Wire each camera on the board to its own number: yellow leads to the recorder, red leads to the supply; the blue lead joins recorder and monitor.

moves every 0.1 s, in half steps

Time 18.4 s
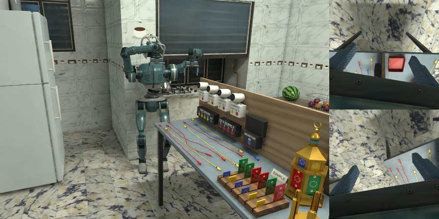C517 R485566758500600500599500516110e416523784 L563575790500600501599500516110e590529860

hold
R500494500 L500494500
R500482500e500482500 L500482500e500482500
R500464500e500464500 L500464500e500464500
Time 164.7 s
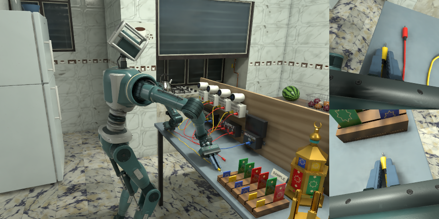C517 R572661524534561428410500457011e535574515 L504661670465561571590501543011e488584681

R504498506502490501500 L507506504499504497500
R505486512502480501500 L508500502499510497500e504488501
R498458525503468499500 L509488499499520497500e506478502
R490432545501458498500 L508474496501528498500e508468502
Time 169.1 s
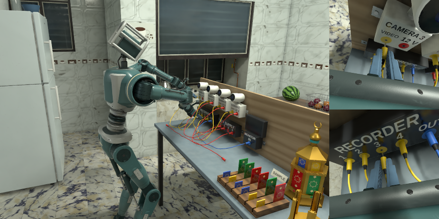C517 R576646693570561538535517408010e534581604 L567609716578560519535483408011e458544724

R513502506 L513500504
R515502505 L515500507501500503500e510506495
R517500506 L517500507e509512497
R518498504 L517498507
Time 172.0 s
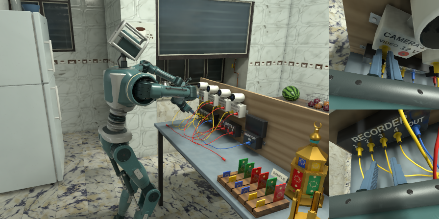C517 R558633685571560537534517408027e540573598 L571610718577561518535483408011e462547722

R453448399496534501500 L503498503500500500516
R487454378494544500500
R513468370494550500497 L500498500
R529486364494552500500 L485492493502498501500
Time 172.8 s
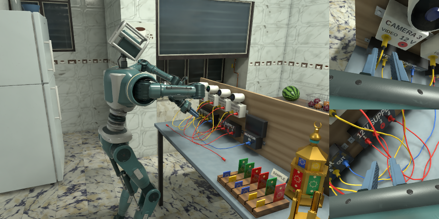C517 R561625632577561483472510405024e549565577 L561607713573561530548485413027e458544724

R545520369495546503500e513474441 L443548462503446503500
R545524369495546503500e511498428 L444560459505442504500
R545530369495546503500 L441562456505440504497
R543532375495546503500 L436560452503442503500
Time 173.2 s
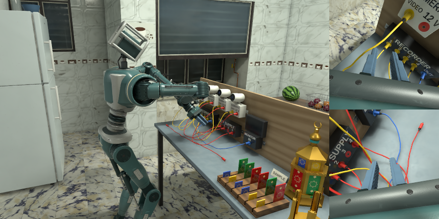C517 R571630604566561457441506419024e551562563 L549618705553561558579489440024e469551717

R540538378496546505500 L432558451503442505500
R538546382496548505500 L430558450502442507500
R537554386497548503497e492522453 L430558450502442507500e550558443
R531560397497546503500 L431558452500442506500e541556440
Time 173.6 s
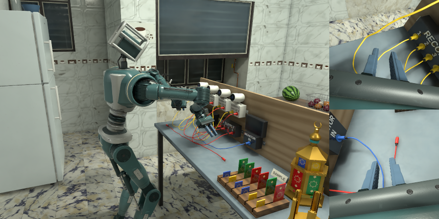C517 R579639578545562435417502445021e550567549 L534631694521562576597493478024e481562704

R527562412499542504500 L433556453501442504500e534542440
R518552439499532504500 L437556454500444506500e534528433
R512534464499520502500 L442554458500444506497e529520436
R505516485500510500500 L447552462498444506497e515534452
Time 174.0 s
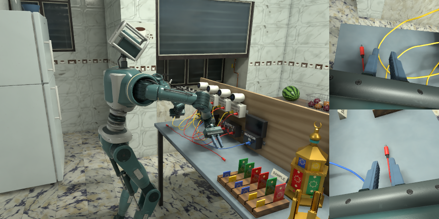C517 R583650564526561425406499467021e549573547 L520643684485561578598498520021e488570691

L456548467499448504500e504548468
R499500502 L470536476497462503500e500540479
L483522486497476501500
L493510496
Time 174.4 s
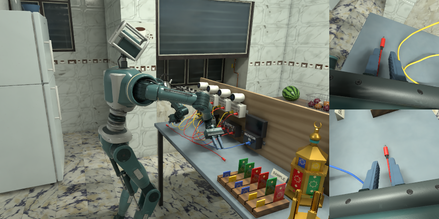C517 R583651563525561425405500468021e549573547 L513650679462561569588500548021e488578685

hold
L500500500500500500500
hold
R501500498 L499500502
R502502492 L496502507
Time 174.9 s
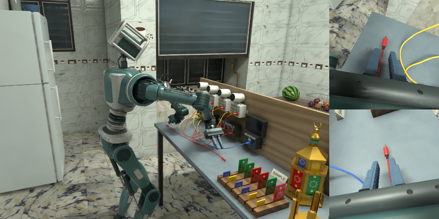C517 R583651563525561425405500468021e549573547 L513651679461561569587500549021e488578685

R504506480 L492506518500502500500
R507514465 L483514532500504500500
R509522452 L478520543500506500500
R509530452502500501500 L478528543500506500500
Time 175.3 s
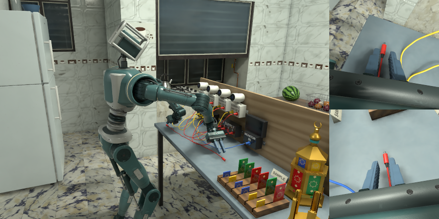C517 R585654555525561425405500468021e548574543 L509654686463561570589500546021e486578691

R509534461 L482534536
R508532475 L489534522
R504526489 L495528509
R501518498 L499518502
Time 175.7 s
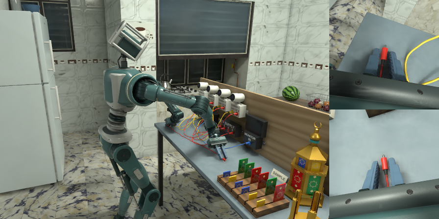C517 R586661550525562425405500468021e547577541 L507661690464561570589500546021e484582694

R500510500 L500508500
L500506500
hold
hold
R502506501500500500479 L502506501498500499479
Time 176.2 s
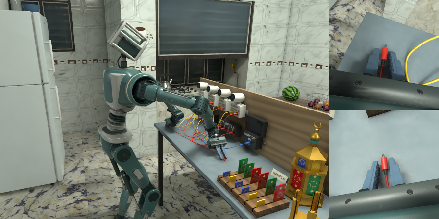C517 R586661550525561425405500468021e547577541 L507661690464561570589500546021e484582693

hold
hold
R506506502
hold
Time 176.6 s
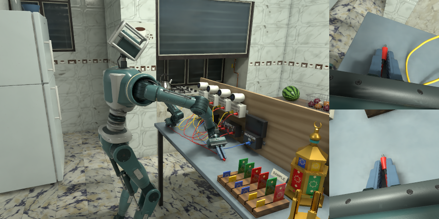C517 R586661550524561425405499469011e547578542 L507661690463561570589501546011e484582693

hold
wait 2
R501496504503490499500 L504500501501506498500
R499482508503480499500 L504494499501512498500
R493456515500468500500 L506480496500522500500
